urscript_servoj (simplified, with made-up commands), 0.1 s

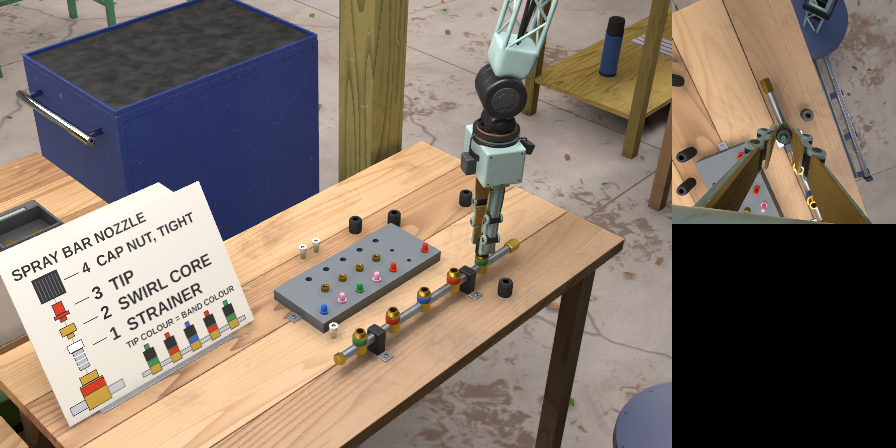R joints -6 43 125 0 12 170, 644 62 112, 0 0 -100, -28 96 0, 29. Torso joints 249. Base. Camera 890 1667 1248, 3 -82 -57, -100 -4 0
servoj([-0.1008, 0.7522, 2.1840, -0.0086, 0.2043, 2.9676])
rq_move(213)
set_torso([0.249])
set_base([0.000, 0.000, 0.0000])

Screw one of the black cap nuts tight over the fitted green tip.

servoj([-0.1004, 0.7534, 2.1844, -0.0037, 0.2023, 2.9569])
rq_move(226)
set_base([0.000, 0.000, 0.0002])
